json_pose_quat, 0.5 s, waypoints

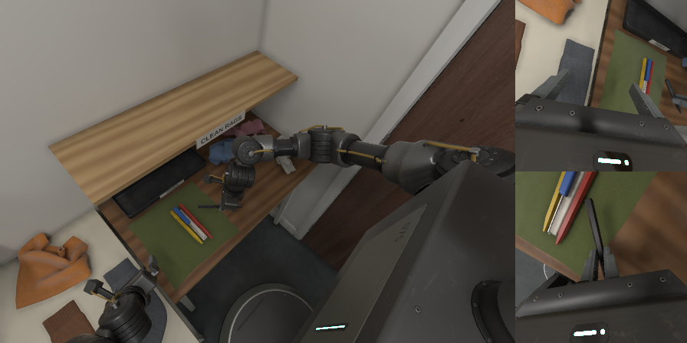R 506 -102 63, 17 17 -97, 71 -70 0, 12. L 493 232 119, 58 -21 -79, 0 -97 26, 110. Camera 224 172 868, 30 -49 -82, -73 -67 13
{"right": {"position": [0.506, -0.102, 0.063], "rotation": [0.049, -0.915, -0.385, -0.111], "gripper": 0.012}, "left": {"position": [0.493, 0.232, 0.119], "rotation": [0.124, 0.945, 0.038, 0.300], "gripper": 0.110}}

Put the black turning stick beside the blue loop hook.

{"right": {"position": [0.527, -0.033, 0.065], "rotation": [0.016, -0.983, -0.139, -0.122], "gripper": 0.000}, "left": {"position": [0.493, 0.233, 0.119]}}
